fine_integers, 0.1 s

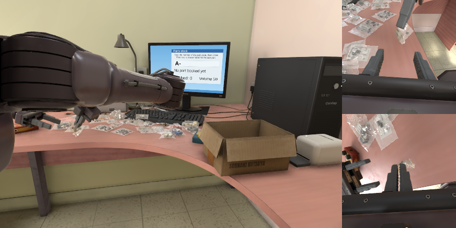R 575 -70 62, 33 52 -79, -34 -71 -61, 3. L 592 41 57, -11 -93 -34, -99 12 0, 56. Camera -236 -384 321, 96 -10 -26, -10 -99 1
57457,-7012,6215,-24320,5887,-2817,314,59217,4123,5732,13553,-15273,9479,5564

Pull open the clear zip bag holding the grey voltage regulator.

57461,-7010,6212,-24318,5888,-2819,587,59222,4118,5726,13555,-15270,9474,5564
